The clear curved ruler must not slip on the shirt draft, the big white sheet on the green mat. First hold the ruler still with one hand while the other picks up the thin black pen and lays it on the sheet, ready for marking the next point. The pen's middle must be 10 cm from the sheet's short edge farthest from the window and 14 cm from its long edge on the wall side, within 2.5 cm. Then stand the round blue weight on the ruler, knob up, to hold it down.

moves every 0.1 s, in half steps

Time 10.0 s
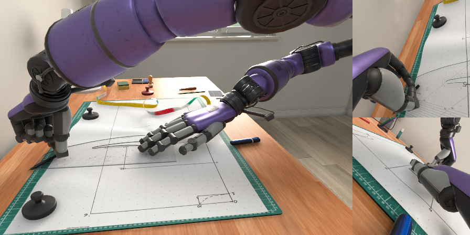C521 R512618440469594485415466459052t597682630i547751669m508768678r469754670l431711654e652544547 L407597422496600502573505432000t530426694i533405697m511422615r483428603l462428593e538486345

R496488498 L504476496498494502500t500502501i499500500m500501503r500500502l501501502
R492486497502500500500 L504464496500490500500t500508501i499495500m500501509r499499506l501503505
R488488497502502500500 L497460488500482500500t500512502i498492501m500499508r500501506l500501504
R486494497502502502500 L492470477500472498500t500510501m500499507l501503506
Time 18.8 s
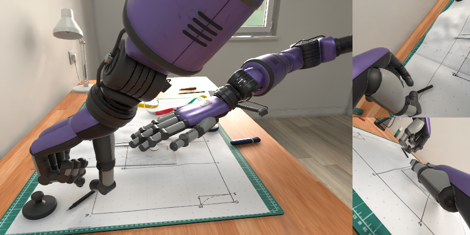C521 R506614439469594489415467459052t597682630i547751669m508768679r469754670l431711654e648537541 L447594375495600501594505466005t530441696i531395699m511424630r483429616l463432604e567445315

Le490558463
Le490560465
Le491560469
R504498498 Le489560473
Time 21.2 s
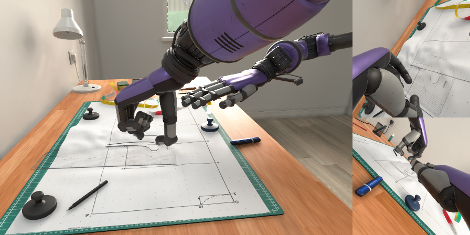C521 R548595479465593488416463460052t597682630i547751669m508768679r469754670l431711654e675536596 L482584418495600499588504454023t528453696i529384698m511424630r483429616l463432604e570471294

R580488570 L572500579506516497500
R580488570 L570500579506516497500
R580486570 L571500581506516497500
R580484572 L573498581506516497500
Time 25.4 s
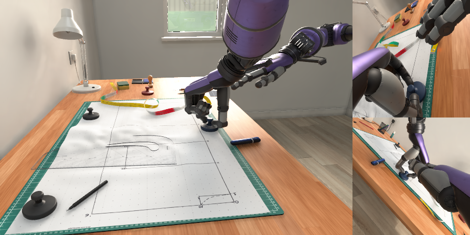C521 R587587516469594489415467459052t597682630i547751669m508768679r469754670l431711654e718523631 L530595476498600502567503426012t529449695i531397698m511424630r483429616l463432604e547457343

Lt500497500i500501499
Lt500492499i500504498m500500498r500500498l501500498
Lt501487497i501509495m500501494r500500495l501499495
Lt502483495i502515493r500500495
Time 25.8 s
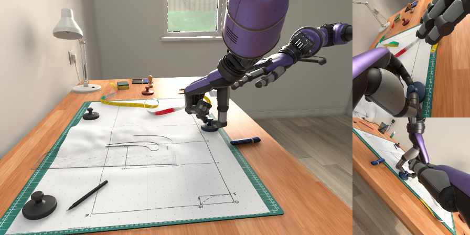C521 R587587516469594489415467459052t597682630i547751669m508768679r469754670l431711654e718523631 L530595476498600502567503426008t529446695i531399698m511424628r483429614l463432602e547457343

L502496500m500500494r500500495l501499496
L502486500t502483495i503516493m500500494r500500495l501499496
L502474500m500500494r500499495l501499496
L502462500m500500495r500499495l501499496
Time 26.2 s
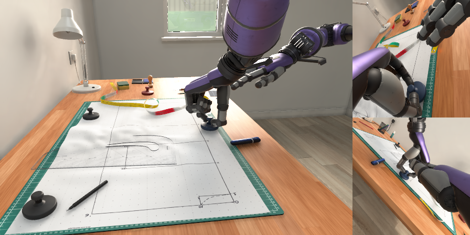C521 R587587516469594489415467459052t597682630i547751669m508768679r469754670l431711654e718523631 L530593476498600502567503426007t529445696i532400698m511424619r483429607l463430596e548456342

L502458498i502516492m501500495r499499495l500499496
L500472498m501500495r499499495l500499496
Lm500499495r499499495l500499496
L502498498
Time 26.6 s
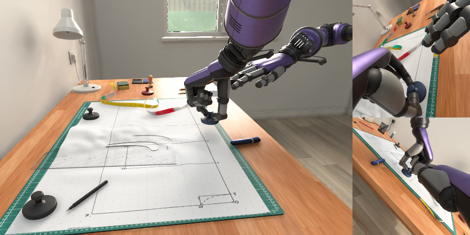C521 R587587516469594489415467459052t597682630i547751669m508768679r469754670l431711654e718523631 L530588476498600502567503426007t529445696i531400698m512424613r483428601l462428591e550453341

Lm500498497r500498497l500498498
hold
hold
L480494484m500499499r499497499
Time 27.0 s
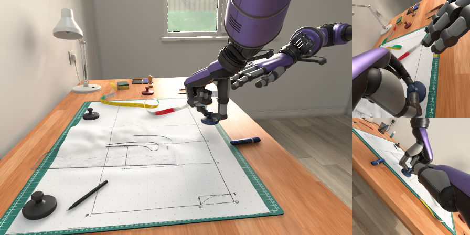C521 R587587516469594489415467459052t597682630i547751669m508768679r469754670l431711654e718523631 L530588476498600502567503426008t529445696i531400698m512422610r483427599l462426589e550452341

R502500498 L458490466
L439484452
L428484443
L419486438
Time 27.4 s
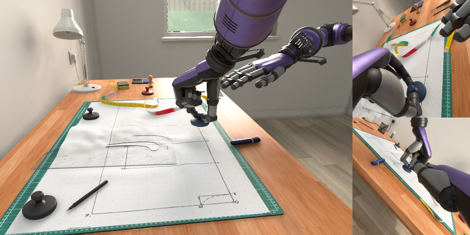C521 R587587516469594489415467459052t597682630i547751669m508768679r469754670l431711654e718523631 L518587467498600502567503426008t530445696i531400698m512421610r482425598l462426589e554453331

L417488436
L417490434
L417492434e505480512
L417492434
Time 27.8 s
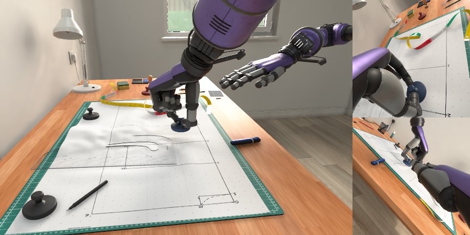C521 R587587516469594489415467459052t597682630i547751669m508768679r469754670l431711654e718523631 L502586455499600503566503425008t530445696i531400698m512421610r482425598l462426589e558452322

R502498498 L417492436
L417492436
L417494434
L421494436
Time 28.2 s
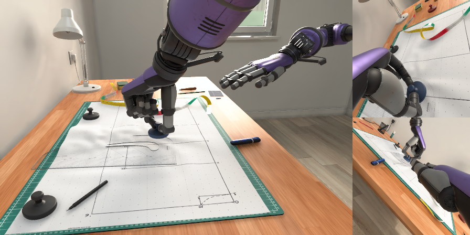C521 R587587516469594489415467459052t597682630i547751669m508768679r469754670l431711654e718523631 L483585441499600503566503425008t530445696i531400698m512421610r482425598l462426589e560452319

L423496438
L430494443
L436494448
L445496453
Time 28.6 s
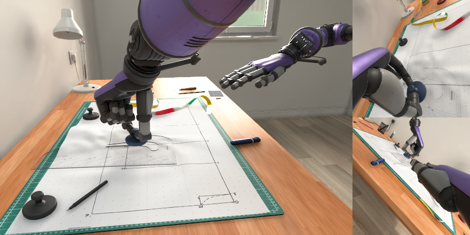C521 R587587516469594489415467459052t597682630i547751669m508768679r469754670l431711654e718523631 L465586428500600502567502425008t530445696i531400698m512421610r482425598l462426589e559464312

L452500459
L462512468
L473520477
L487524487
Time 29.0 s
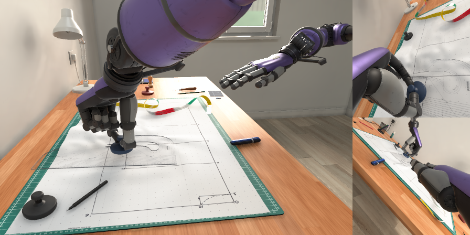C521 R587587516469594489415467459052t597682630i547751669m508768679r469754670l431711654e718523631 L457588421500600502567502426008t530445696i531400698m512421610r482425598l462426589e558471310

L495522494
L502514498
L504510498t500487495i502512494
Lt500496498i501504498l501500500
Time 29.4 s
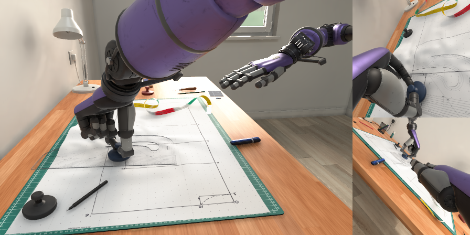C521 R587587516469594489415467459052t597682630i547751669m508768679r469754670l431711654e718523631 L455594420499600502567503426008t529445696i531400698m512421610r482425598l462426589e557472311

Lt500501500i500499500l500500501
L506496497t500502500i500498500l500500501
Lt500503500i499497500l501500500
Lt500504500i499497499l501500500
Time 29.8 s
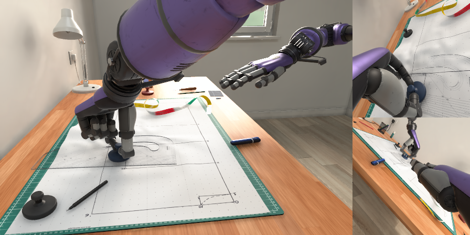C521 R587587516469594489415467459052t597682630i547751669m508768679r469754670l431711654e718523631 L455594420498600502567503426012t529447696i531397699m512421610r482425598l461426590e557472311

Lt500507500i498488499m500502509r501504505l502503504
Lt500503500i499490500m500501510r500502505l500502505
Lt500499500i499494500m500501510r501503512l501503509
Lm499500510r500502509l500501505
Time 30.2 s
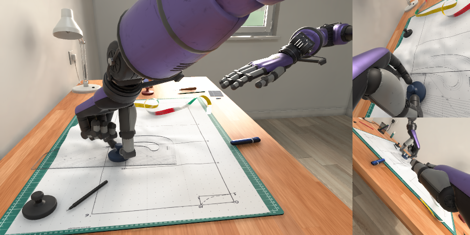C521 R587587516469594489415467459052t597682630i547751669m508768679r469754670l431711654e718523631 L455594420498600502567503426021t529452696i529386698m511423619r483428605l461429595e557472311

Lm499501509r500500506
Lm500502506r499500504l501500503
Lm500500504r500500504l501500503
hold
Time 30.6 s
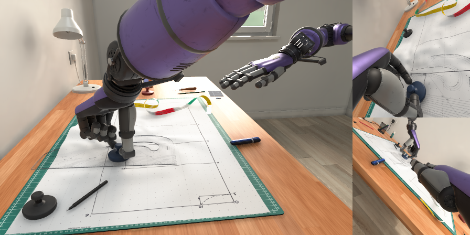C521 R587587516469594489415467459052t597682630i547751669m508768679r469754670l431711654e718523631 L455594420498600502567503426018t529450696i529386698m511425628r483429613l462430601e557472311

Lr500501502l500501503
hold
Ll501501502
L502494496l501501501
hold
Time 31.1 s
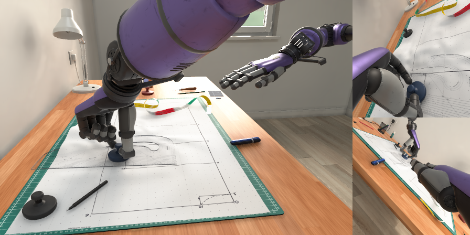C521 R587587516469594489415467459052t597682630i547751669m508768679r469754670l431711654e718523631 L455594420498600502567503426018t529450696i529386698m511424629r483430615l463432604e557472311

hold
L504498498
L504486498t500502500i500498500
L504464498
L506436495t499506502i498493504
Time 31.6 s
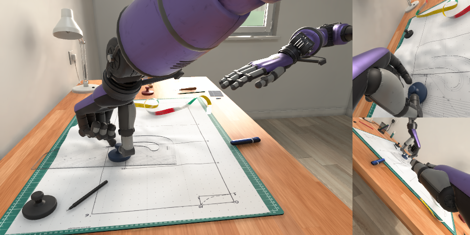C521 R587587516469594489415467459052t597682630i547751669m508768679r469754670l431711654e718523631 L455593420498600502567503426020t529450696i529385698m511424629r483430615l463432604e558472310

L511416493t498508509i497490510e501476510
L525408485t497509511e509490491
L544410473t495506508e518530462
L556422460t500500502e521556452
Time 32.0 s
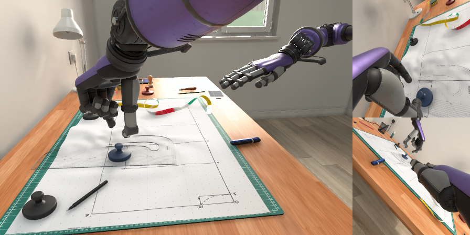C521 R587587516469595489415468459052t597682630i547751669m508768679r469754670l431711654e718523630 L458575419496600503567505426035t526460706i526374708m511424630r483430615l463432604e565475299

L558436456t498499500
L554446458t501502499
L546458463t501503500
L537472468
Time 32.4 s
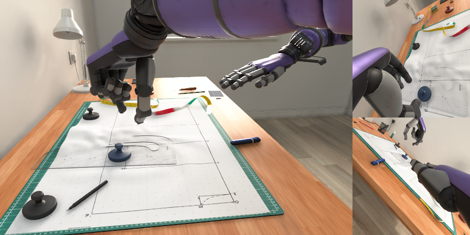C521 R587587516469594489415467459052t597682630i547751669m508768679r469754670l431711654e718523631 L470560412494600505568508427036t526461707i526374708m511424630r483430615l463432604e573496286

L524488477t501500500
hold
hold
hold
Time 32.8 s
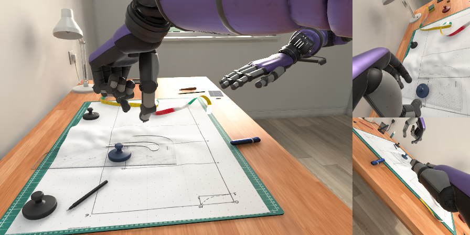C521 R587587516469594489415467459052t597682630i547751669m508768679r469754670l431711654e718523631 L472559410497600503567504426036t527461707i526374708m511424630r483430615l463432604e573496285

L505498493
hold
hold
hold
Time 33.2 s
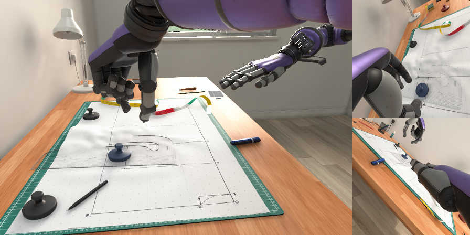C521 R587587516469594489415467459052t597682630i547751669m508768679r469754670l431711654e718523630 L472559410498600502567503426036t527461707i526374708m511424630r483430615l463432604e573494286

hold
hold
hold
hold
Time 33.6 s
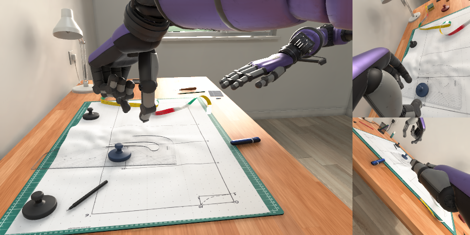C521 R587587516469594489415467459052t597682630i547751669m508768679r469754670l431711654e718523631 L472559410498600502567503426036t527461707i526374708m511424630r483430615l463432604e573494286

hold
hold
hold
hold
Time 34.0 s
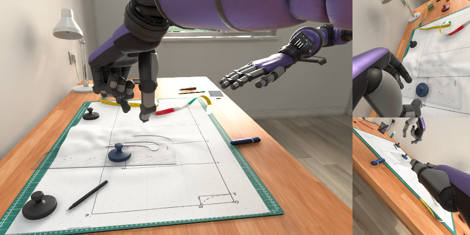C521 R587587516469594489415467459052t597682630i547751669m508768679r469754670l431711654e718523631 L472559410498600502567503426036t527461707i526374708m511424630r483430615l463432604e573494286

done
